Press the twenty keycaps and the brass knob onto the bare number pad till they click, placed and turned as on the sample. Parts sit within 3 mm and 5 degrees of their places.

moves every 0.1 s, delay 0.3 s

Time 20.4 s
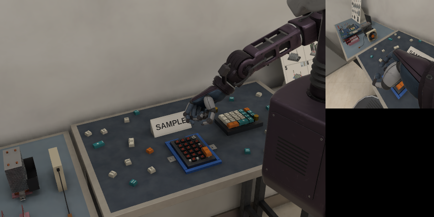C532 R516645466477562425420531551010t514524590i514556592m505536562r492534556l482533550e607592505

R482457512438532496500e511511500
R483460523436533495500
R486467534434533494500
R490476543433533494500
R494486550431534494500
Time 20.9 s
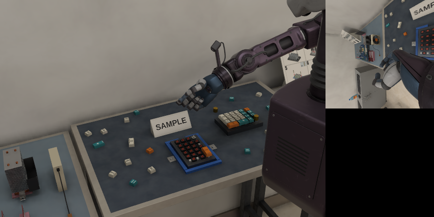C532 R506621466434482427447580528010t514524590i514556592m505536562r492534556l482533550e610596505

R500497552431534493500e508510498
R505509551431534493500e510509499
R511519546433534492500
R515526538436533492500e505505498
R519532529438533492500
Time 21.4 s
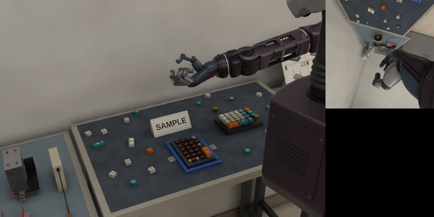C532 R502612493412458522452575454010t514524590i514556592m505536562r492534556l482533550e615600505

R522535519441533492500
R524534508445533491500
R526535498447532489500
R527531490452529488500
R527527484457527488500
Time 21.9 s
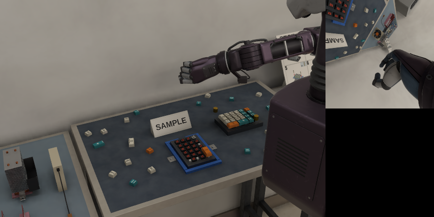C532 R512630511444531577424518438010t514524590i514556592m505536562r492534556l482533550e618603504

R526523479461526487500
R524518477466523487500
R522513476470520487500
R521509477474518488500e502503500
R518505479479515489500
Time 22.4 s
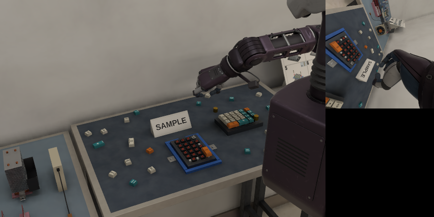C532 R527646504490589545403501477010t514524590i514556592m505536562r492534556l482533550e619602504

R515504481483512490500
R511503485487509492500
R508500489491506494500
R505500493494504496500
hold
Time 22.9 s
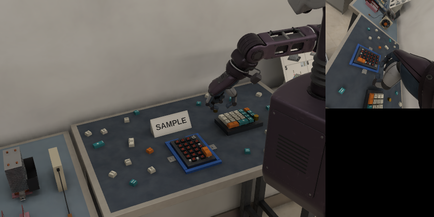C532 R538650493516598507401516501010t514524590i514556592m505536562r492534556l482533550e619602504

hold
hold
R488503502500506501500t499489501i499511500
R475508505499513503500t498487501i498512500
R459514509498523504500
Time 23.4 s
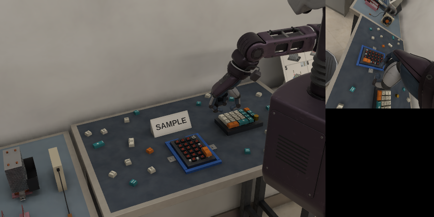C532 R540650490521598499402521504010t514524590i514556592m505536562r492534556l482533550e619602504

R446518513498531506500
R437521515499536508500
R434523515500537508500i500501500
R433523515501539509500
R433523514502539509500e431515488
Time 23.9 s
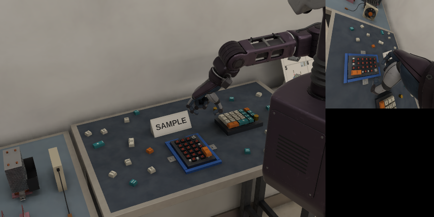C532 R522656495513599490408516537028t513511591i513568592m505536562r492534556l482533550e606606506

R434523513504539509500e429502482
R434523513505538508500e424496473
R436524513506537507500e424503462
R442524512506533506500e428517452
R458527508505524505500
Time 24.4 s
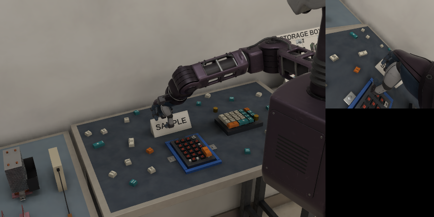C532 R488669502492599490449505586029t512511591i513568592m505536562r492534556l482533550e574613502

R476529504504515504500e468528464
R490525502503507502500e485524477
R497516500e493519487
R499507500e497510494
hold
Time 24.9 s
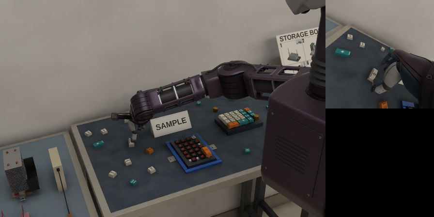C532 R467682507483599501490497599029t512511591i513568592m505536562r492534556l482533550e544621482

hold
hold
hold
R501506498499500500500
R502511497
R501510497
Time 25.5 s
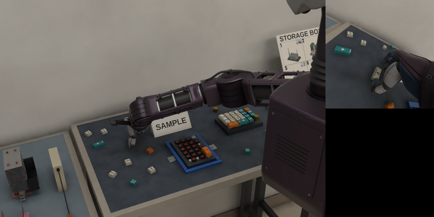C532 R466685507483598502490496599029t512511591i513568592m505536562r492534556l482533550e542625479

hold
R500500498
Rt501499500
hold
Rt501506500i501489500
hold
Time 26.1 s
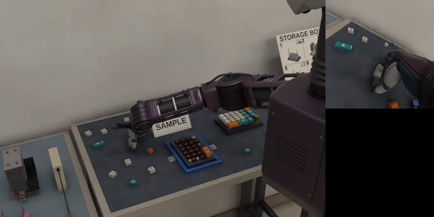C532 R466688506483598501490497599029t512511591i513568592m505536562r492534556l482533550e542627478

Ri501495500
Rt500499500i500499500
Rt500501499i500497498m500500499r500500499l500500499
Rm500500497r500500497l500500498
R500499499t500502499i500496499
R500498499t500502500m500500497l500500498
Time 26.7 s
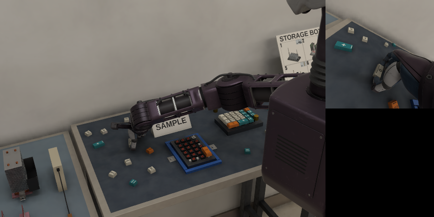C532 R466688506483598501490497599022t513514591i514561592m505536562r492534556l482533550e542627478

R500495500501501500500m500500498r500500498
R500492500m500500498r500500498l500501498
R503490499500497500500t500502499
R508490496500492500500
R516491491500483500500
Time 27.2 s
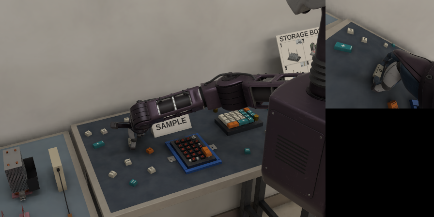C532 R466687507483598502491496600020t513515591i514560592m505536558r492534552l482533547e542627478

R526493485500472500500e543491539
R534495480500463500500e554488541
R541496475499456500500e560487538
R542493473499453500500e559484531
R542488473499452499500e555478525
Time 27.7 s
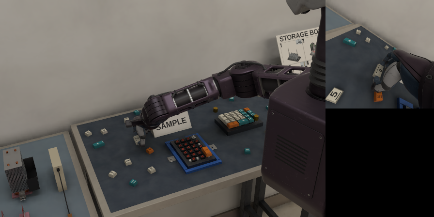C532 R474683502483598498463496593020t513516591i514560592m505536557r492534551l482534546e553624489

R542485473499452499500e548470519
R542488473499453499500e536464513
R538492475499456500500
R532496478499462500500
R527498482499468500500
